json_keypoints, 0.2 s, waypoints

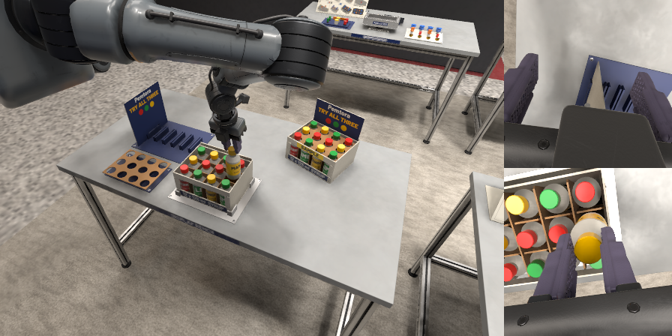R 361 -251 228, 24 7 -97, 26 -97 0, 27. L 576 392 285, 7 0 -100, 32 -95 2, 94. Base. Camera -164 -766 826, 56 46 -68, 64 -77 1
{"right": {"points": [332.5, -259.4, 344.3, 355.0, -228.7, 228.1, 367.3, -274.1, 228.0]}, "left": {"points": [568.3, 391.6, 404.4, 594.6, 338.1, 285.7, 557.8, 446.0, 283.7]}, "base": [0.0, 0.0, 0.000]}

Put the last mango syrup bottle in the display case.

{"right": {"points": [332.4, -259.7, 328.2, 358.4, -241.8, 212.0, 363.7, -261.4, 211.9]}}
